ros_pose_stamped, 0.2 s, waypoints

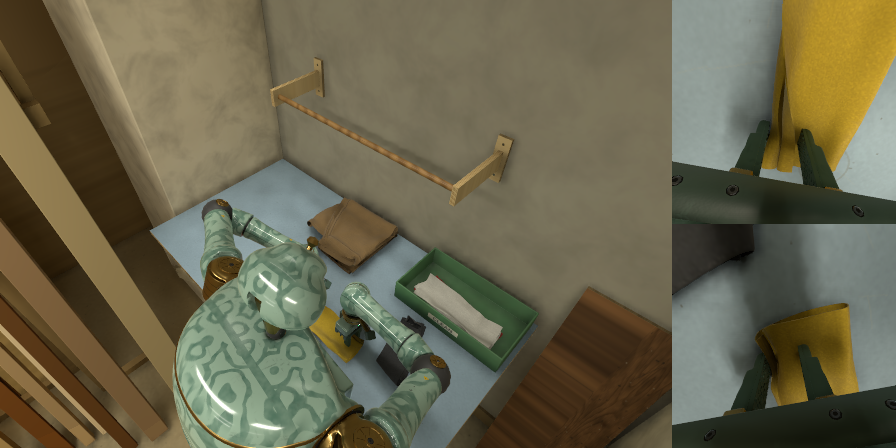R 334 103 14, -6 0 -100, -99 -10 6, 32. L 307 320 14, -6 1 -100, -99 -11 6, 33. Base. Camera -81 -388 1158, 42 57 -70, 79 -62 -2
right_pose: {position: {x: 0.3339, y: 0.1033, z: 0.0136}, orientation: {x: 0.743, y: -0.669, z: -0.019, w: 0.021}}
right_gripper: {position: 0.0319}
left_pose: {position: {x: 0.3068, y: 0.3201, z: 0.0136}, orientation: {x: 0.745, y: -0.666, z: -0.024, w: 0.017}}
left_gripper: {position: 0.0327}
base: {forward: 0.0000, left: 0.0000, turn_left: 0.000}

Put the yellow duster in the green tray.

right_pose: {position: {x: 0.3314, y: 0.1028, z: 0.0112}, orientation: {x: 0.742, y: -0.669, z: -0.020, w: 0.022}}
right_gripper: {position: 0.0279}
left_pose: {position: {x: 0.3031, y: 0.3203, z: 0.0112}, orientation: {x: 0.745, y: -0.666, z: -0.024, w: 0.015}}
left_gripper: {position: 0.0277}
base: {forward: 0.0000, left: -0.0007, turn_left: -0.001}
